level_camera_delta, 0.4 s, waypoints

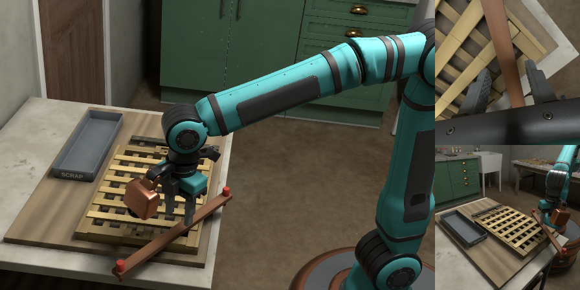R -22 771 949, 0 100 0, 78 0 -63, 46. Camera 1621, 4 52 85, 100 -8 0

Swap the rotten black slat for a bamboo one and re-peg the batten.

R500540501500499500500
